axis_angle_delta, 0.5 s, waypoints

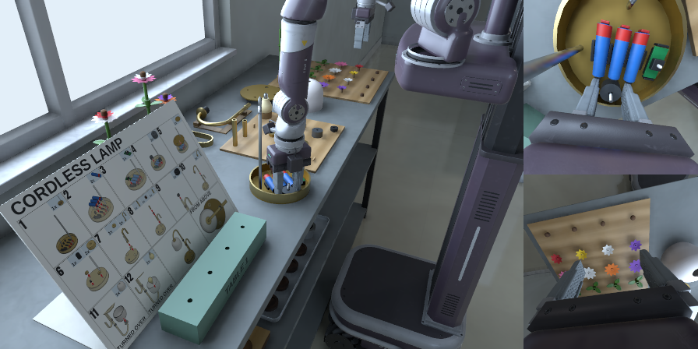R 340 -413 988, 0 0 -100, 0 100 0, 94. L 319 366 825, 0 -1 -100, -70 -71 1, 39. Base. Camera 25 1161 1421, 35 -76 -55, -91 -42 0

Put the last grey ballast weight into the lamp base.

right position: 0.0 -0.1 0.0; rotation: -0.27 -0.88 0.40 0.1
left position: 0.3 -5.4 4.0; rotation: 0.01 -0.01 -1.00 7.3
base: 0.0 0.0 0.0
